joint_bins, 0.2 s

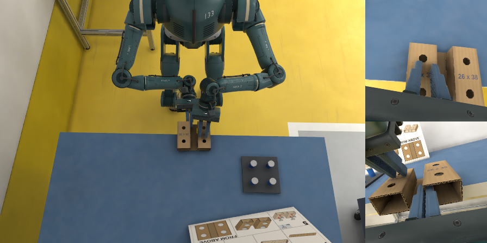R joints 65 20 -101 110 -29 -93 -80, 515 -12 21, 100 4 -1, 4 -100 -1, 2. L joints 72 23 -69 102 38 -88 -118, 566 44 54, 66 -8 -74, -12 -99 0, 16. Torso joints 298. Base. Camera 956 -18 1162, -37 -2 -93, -2 100 -2

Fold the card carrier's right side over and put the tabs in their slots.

128 127 127 127 127 128 128 0 128 128 128 128 128 128 128 37 128 128 128 128
